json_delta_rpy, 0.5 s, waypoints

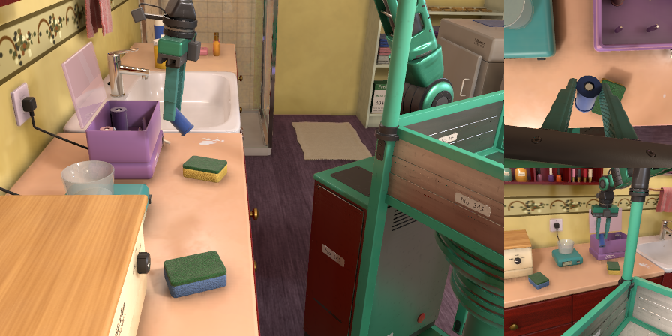R 438 550 180, 7 11 -99, 76 -65 -1, 35. Camera -490 962 530, 75 -50 -43, -55 -83 2

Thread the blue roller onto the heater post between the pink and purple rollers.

{"arm": {"position": {"x": 82.9, "y": 19.3, "z": 29.1}, "rotation": {"roll": 16.3, "pitch": -14.1, "yaw": -1.5}, "grip": 0.23}}
